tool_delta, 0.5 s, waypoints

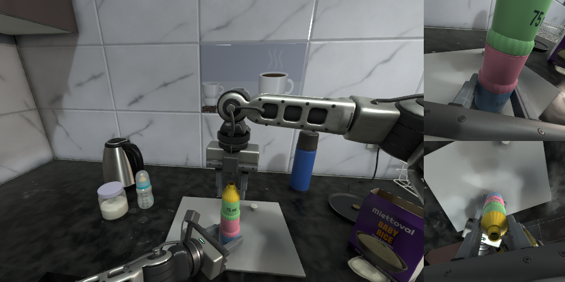R 46 265 361, 0 100 0, 97 0 -23, 43. L 48 399 363, 71 26 66, 68 0 -73, 52. Base. Camera 440, 0 35 94, 100 0 0

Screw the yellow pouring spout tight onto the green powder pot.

R500500500500500529492 L498500501501499500490
